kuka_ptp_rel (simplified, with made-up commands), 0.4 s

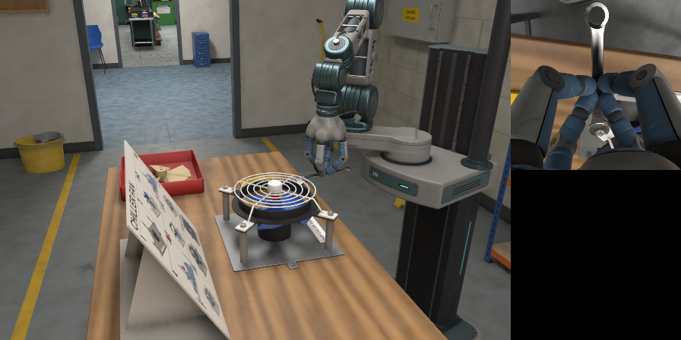R joints 52 -78 -10 138 1 53 -8, 376 -31 116, 0 -1 -100, 83 55 -1, 10, tips 0 -13 155, 16 0 156, 0 17 157, -10 0 157. Torso joints 598. Base. Camera 1180 839 597, -51 -77 -38, -83 55 -1

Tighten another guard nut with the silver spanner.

PTP_REL {A1 -2.95, A2 -1.39, A3 10.18, A4 -10.60, A5 -0.01, A6 0.68, A7 45.88}
GRIP(0.0)
